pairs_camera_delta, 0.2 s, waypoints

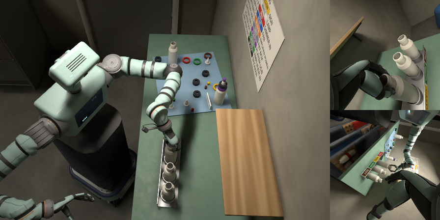R -310 387 1013, 76 60 24, 44 -75 50, 81, tips 13 -10 103, 18 89 104, 3 90 105. L 28 169 1226, 0 55 84, -73 -57 38, 26, tips 13 -19 104, 20 -57 105, 5 -58 105. Base. Camera 1306, 0 -55 -83

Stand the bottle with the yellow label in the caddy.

R: position x=+0 y=+0 z=+0 thumb thumb_x=+0 thumb_y=+0 thumb_z=+0 index index_x=+0 index_y=+0 index_z=+0 middle middle_x=+0 middle_y=+0 middle_z=+0 | L: position x=-1 y=+3 z=+5 grip=-15 thumb thumb_x=+3 thumb_y=-26 thumb_z=-9 index index_x=-2 index_y=+14 index_z=-4 middle middle_x=+0 middle_y=+14 middle_z=-5 | base forward=+0 left=+0 turn_left=+0.0
